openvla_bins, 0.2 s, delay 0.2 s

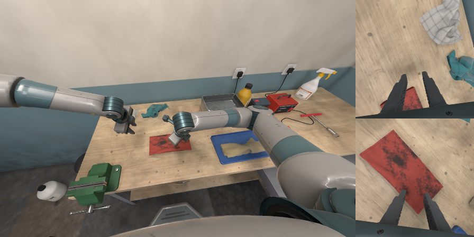R 10 123 678, -4 41 91, 68 -66 33, 44. L -260 59 690, -5 39 92, 7 -92 39, 38. Base. Head -8 48. Camera 1582, 0 -67 -75

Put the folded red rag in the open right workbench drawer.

119 128 136 117 143 148 96 103 120 148 115 136 137 81 128 128 128 128 128
